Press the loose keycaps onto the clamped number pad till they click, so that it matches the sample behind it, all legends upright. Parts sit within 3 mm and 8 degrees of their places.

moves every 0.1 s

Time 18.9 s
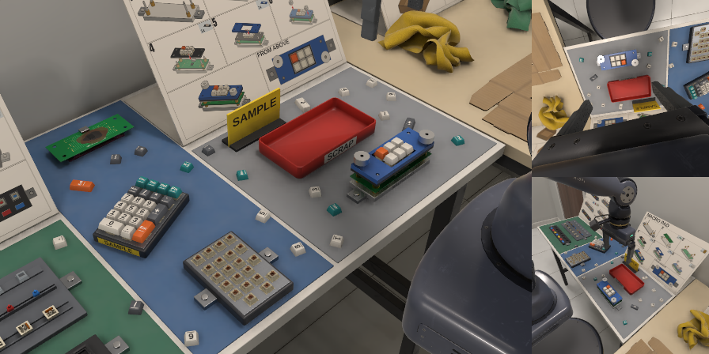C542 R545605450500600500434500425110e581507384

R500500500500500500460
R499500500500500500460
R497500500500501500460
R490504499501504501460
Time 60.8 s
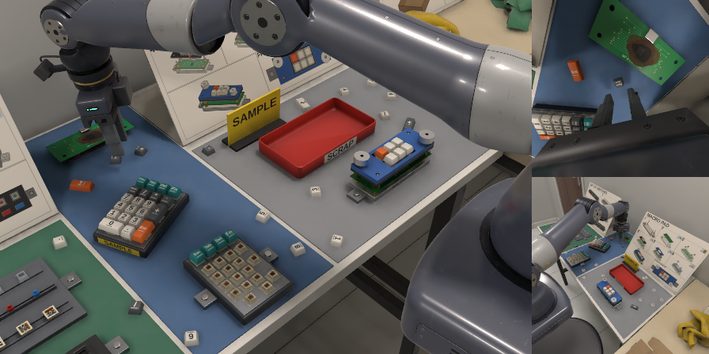C542 R440662453512599501497500600028e505583415

R500502501500500500500
hold
hold
R501499500
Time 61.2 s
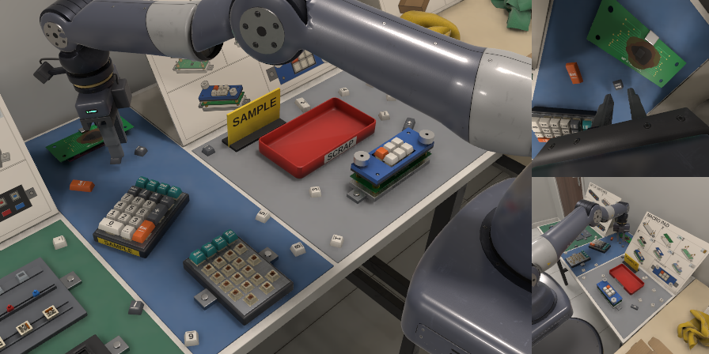C542 R440663453512599501497500600028e505585415

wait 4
R501503500500500500497
R501507500500499500500
R502509500500499500497
R502508500
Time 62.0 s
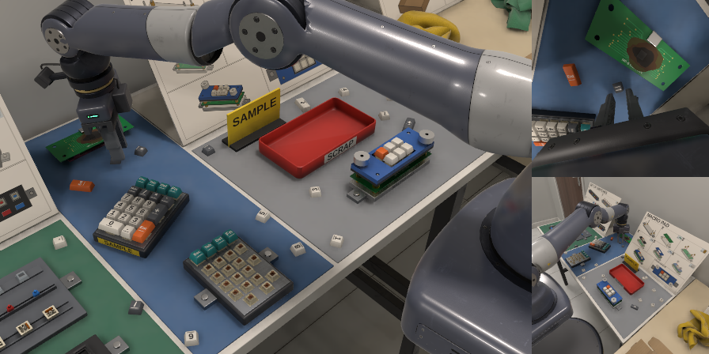C542 R439666453513599501496500600022e505586415

R501506500500500501497
R501503500
R501500500500500500497
hold
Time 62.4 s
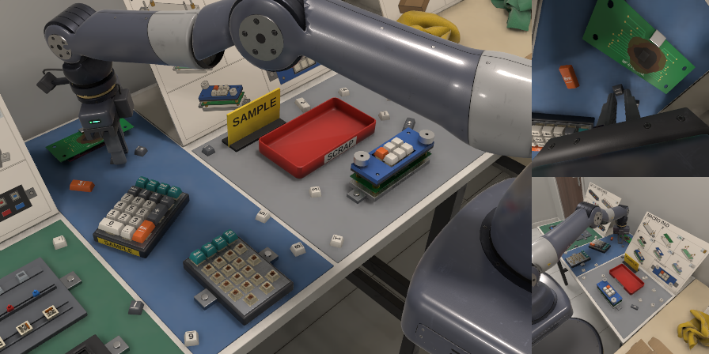C542 R440668453512599501496500600016e505587415

R501499500500500500497
hold
hold
hold
R501496500500500500496
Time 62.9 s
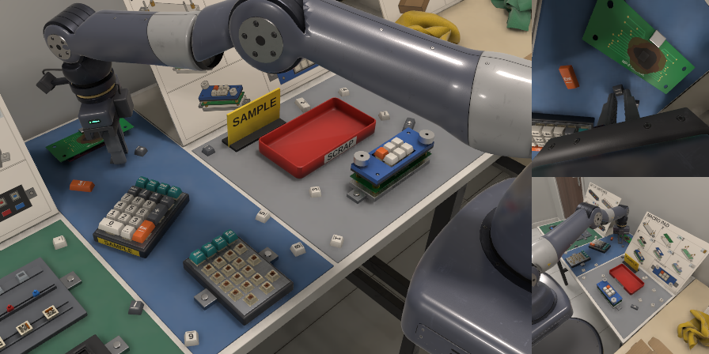C542 R439668453512599501496500600015e505588415

R502492500
R503484498500497501500
R505477494500493500505
R511475485500485500500
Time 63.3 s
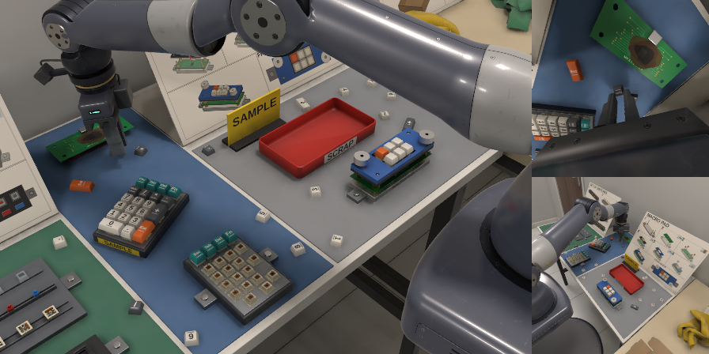C542 R440662452512599501491500600015e505580414

R518478476500475500500
R525485468500465500500
R528494462499459500500
R529498459499456499500
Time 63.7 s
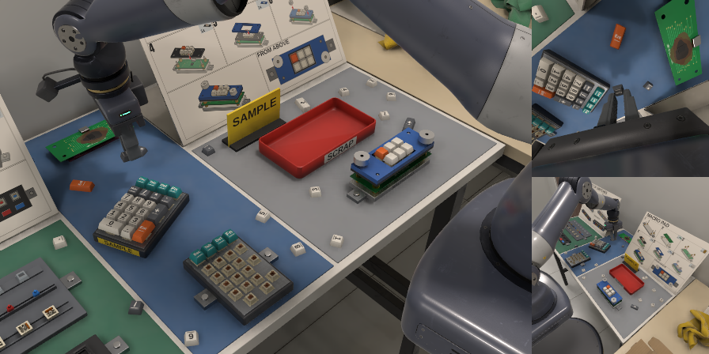C542 R449656439509599507445499584015e511556406

R529498458500455499500
R528499458500456500500
R528499458499457500500
R528499457499456499500
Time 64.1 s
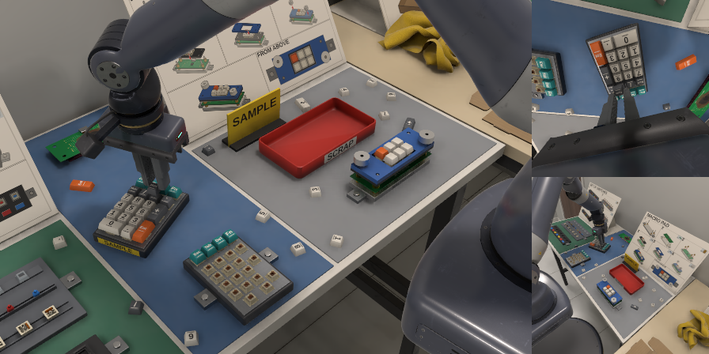C542 R461656421503599512405499530015e518540395

R527499457500457499500
R527499456500456500500
R527499457499457500500
R524499461499462499500
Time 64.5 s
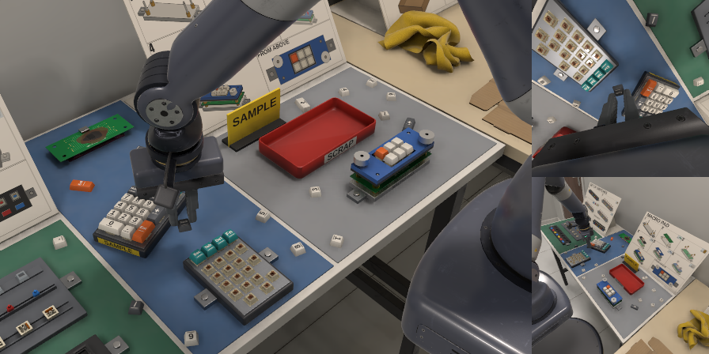C542 R472656402495599512406499466015e525531385

R520499468500468499500
R514500478500478500500
R509501486499487500500
R505504494499493500500
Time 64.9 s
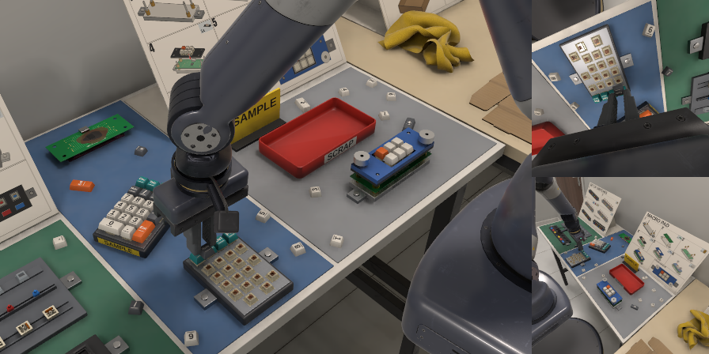C542 R478656391492599510424500435015e528527380

R502507498
R501506500
R501503500
hold
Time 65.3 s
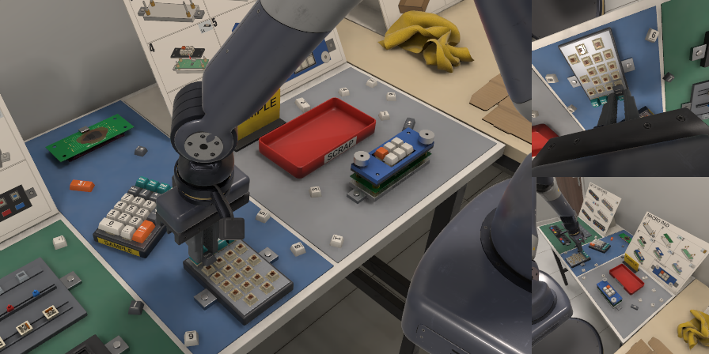C542 R478659390492599509425500433015e527528380

hold
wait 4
R500503501
R500506500
R501506500
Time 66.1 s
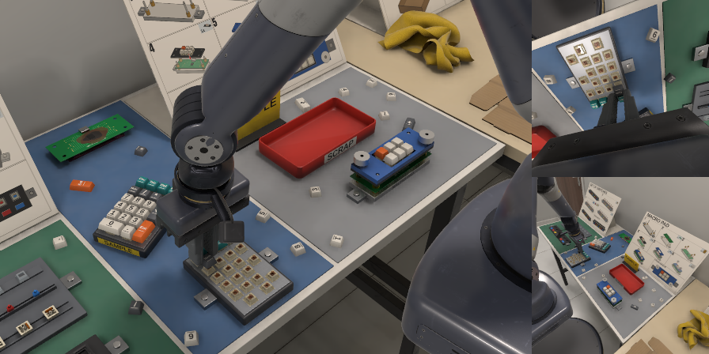C542 R478660390492599509425500434015e525529380

R501504500
R501503501
R501502501
hold
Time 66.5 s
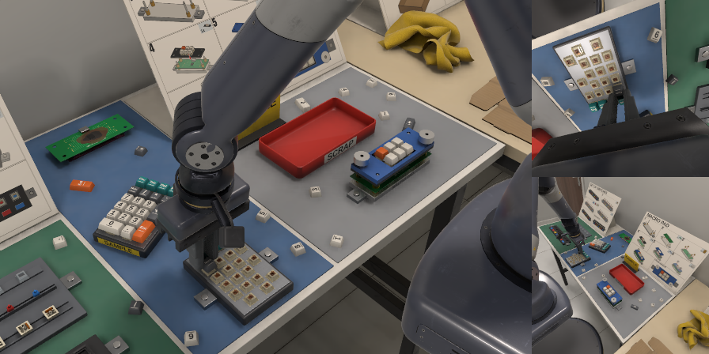C542 R478662390492599509425500433015e524530380

hold
R501500500500500500510
hold
hold
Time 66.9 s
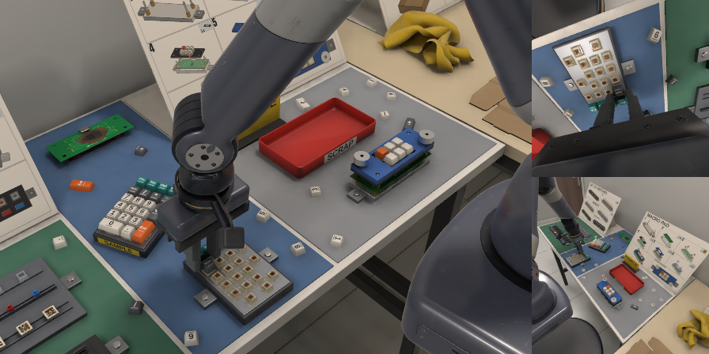C542 R478662390492599509425500433025e524530380

hold
R501499501
R501495501497500498500
R500491498494500497500
R498493491492500497500
